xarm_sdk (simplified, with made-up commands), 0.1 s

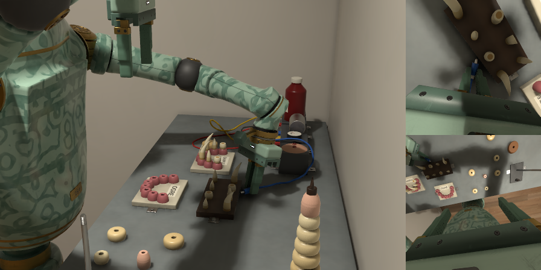R 339 -84 376, 0 0 -100, 0 -100 0, 110. L 540 161 23, -16 -14 -98, -63 77 -1, 12. Base. Camera 599 -895 542, -16 93 -34, 99 17 0
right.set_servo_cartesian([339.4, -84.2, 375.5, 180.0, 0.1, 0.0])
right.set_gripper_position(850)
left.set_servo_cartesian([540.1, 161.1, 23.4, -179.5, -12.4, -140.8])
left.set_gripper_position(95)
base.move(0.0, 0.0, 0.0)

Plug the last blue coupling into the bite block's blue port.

right.set_servo_cartesian([338.5, -84.0, 376.0, 180.0, 0.0, 0.0])
left.set_servo_cartesian([542.4, 158.6, 71.2, -179.6, -12.3, -135.8])
left.set_gripper_position(0)
base.move(0.0, 0.1, 0.0)
